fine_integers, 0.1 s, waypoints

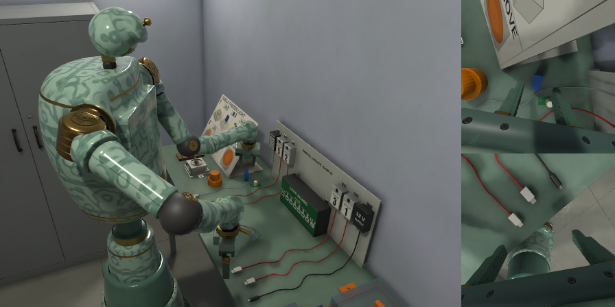R 381 -154 905, 0 0 -100, 0 -100 0, 110. L 415 460 894, -1 25 -97, 100 5 0, 46. Base. Camera 450 -973 1780, -7 86 -50, 100 9 1
38088,-15360,90541,31415,6,-12,11000,41471,45978,89417,-20350,-21313,-2621,4603,0,0,0

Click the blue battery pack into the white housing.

38169,-15370,89708,31415,-3,-9,11000,41501,46016,88607,-20332,-21310,-2637,4603,-4,0,-1
